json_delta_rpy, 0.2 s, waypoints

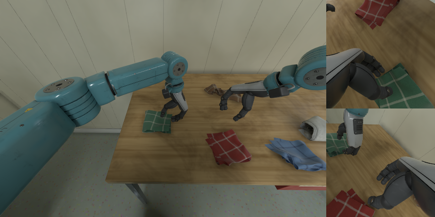R 498 -240 923, -14 14 -98, 94 34 -9, 44, tips 15 17 124, 21 76 126, 5 76 125. L 539 -23 849, -2 51 -86, -3 86 51, 39, tips 15 -20 124, 21 -74 125, 4 -74 126. Base. Head 0 45. Camera 210 0 1228, 71 0 -71, 0 -100 0

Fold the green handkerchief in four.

{"right": {"position": {"x": 0.0, "y": 0.1, "z": 0.0}, "thumb": {"thumb_x": 0.0, "thumb_y": -0.1, "thumb_z": 0.0}, "index": {"index_x": -0.8, "index_y": 0.1, "index_z": 0.0}, "middle": {"middle_x": 0.0, "middle_y": 0.9, "middle_z": 0.0}}, "left": {"position": {"x": -0.2, "y": -3.9, "z": 8.5}, "rotation": {"roll": -3.5, "pitch": 0.0, "yaw": 1.5}, "grip": 0.43, "thumb": {"thumb_x": 0.1, "thumb_y": 1.7, "thumb_z": 0.0}, "index": {"index_x": 0.0, "index_y": -1.2, "index_z": 0.0}, "middle": {"middle_x": 0.0, "middle_y": -1.2, "middle_z": 0.0}}}
